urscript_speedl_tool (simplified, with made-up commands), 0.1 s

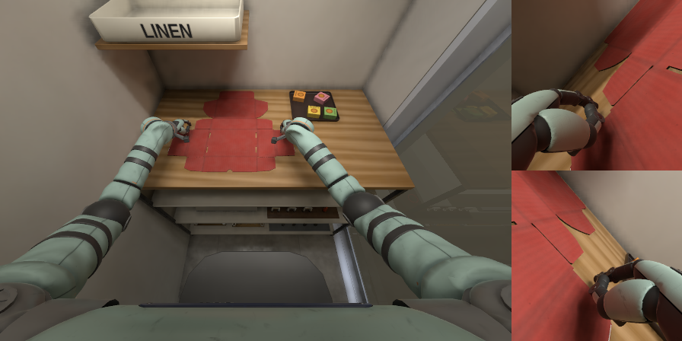R 126 560 538, 0 98 21, -1 -21 98, 0, tips 27 66 79, 24 90 104, 5 34 54. L -305 561 542, 0 98 21, 0 21 -98, 0, tips 28 -66 79, 24 -92 102, 4 -34 54. Base. Head 0 52. Camera 1389, 0 84 54, 100 0 0

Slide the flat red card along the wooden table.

right: speedl(in_tool([0.002, -0.003, 0.019, 0.00, 0.00, 0.00]), a=5)
right: rq_move(255)
right: set_thumb([0.000, 0.000, 0.000])
right: set_index([0.000, 0.000, 0.000])
right: set_middle([0.000, 0.000, 0.000])
left: speedl(in_tool([-0.003, 0.002, 0.016, 0.00, 0.00, 0.00]), a=5)
left: rq_move(255)
left: set_thumb([0.000, 0.000, 0.000])
left: set_index([0.000, 0.000, 0.000])
left: set_middle([0.000, 0.000, 0.000])
set_base([0.000, 0.000, 0.00])
set_head([0.00, 0.00])
